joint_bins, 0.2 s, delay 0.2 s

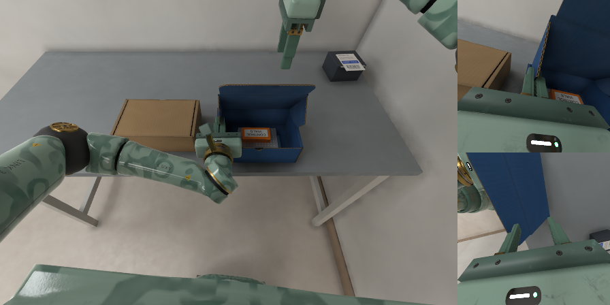R joints 104 11 -79 60 136 -129 3, 583 -78 297, 0 1 -100, 100 5 0, 56. L joints 68 20 -106 106 18 -119 149, 535 66 119, 98 9 -17, 9 -100 3, 2. Torso joints 320. Base. Camera 144 7 544, 56 5 -83, 9 -100 0

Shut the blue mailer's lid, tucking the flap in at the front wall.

121 136 126 148 124 134 135 145 128 128 128 128 128 128 128 0 128 128 128 128
